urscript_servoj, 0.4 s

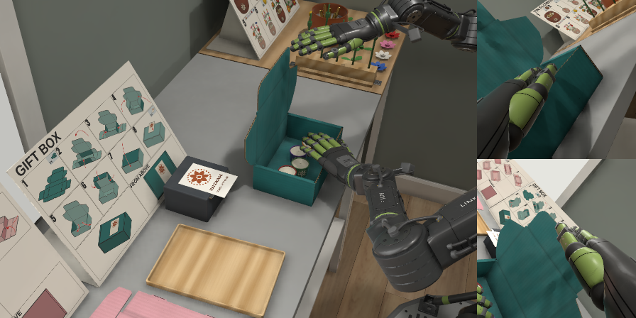R joints 51 39 -43 115 50 -57 18, 534 -72 251, 34 28 -90, 68 59 44, 30, tips 56 104 74, 27 144 97, 5 154 102, -17 144 98, -40 123 85. L joints 55 40 -97 107 -17 -33 84, 471 23 22, 36 -29 -89, -68 56 -46, 30, tips 55 -104 74, 27 -144 97, 4 -153 102, -18 -145 97, -40 -123 85. Torso joints 458. Base. Camera 265 1055 948, 30 -70 -65, -91 -41 1
servoj([0.8945, 0.6878, -0.7533, 2.0001, 0.8791, -0.9995, 0.3056]) # right
rq_move(176) # right
set_thumb([0.056, 0.104, 0.074]) # right
set_index([0.027, 0.144, 0.097]) # right
set_middle([0.005, 0.154, 0.102]) # right
set_ring([-0.017, 0.144, 0.098]) # right
set_little([-0.040, 0.123, 0.085]) # right
servoj([0.9651, 0.7066, -1.6874, 1.8745, -0.2943, -0.5809, 1.4737]) # left
rq_move(176) # left
set_thumb([0.055, -0.104, 0.074]) # left
set_index([0.027, -0.144, 0.097]) # left
set_middle([0.004, -0.153, 0.102]) # left
set_ring([-0.018, -0.145, 0.097]) # left
set_little([-0.040, -0.123, 0.085]) # left
set_torso([0.458])
set_base([0.000, 0.000, 0.0000])

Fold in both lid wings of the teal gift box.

servoj([0.9987, 0.4878, -0.8172, 1.6967, 0.8566, -0.9437, 0.2082]) # right
set_middle([0.004, 0.153, 0.102]) # right
servoj([0.8631, 0.6699, -1.6409, 1.7718, -0.3984, -0.5258, 1.5059]) # left
rq_move(177) # left
set_index([0.027, -0.144, 0.096]) # left
set_little([-0.040, -0.122, 0.086]) # left
set_base([0.000, 0.000, 0.0001])
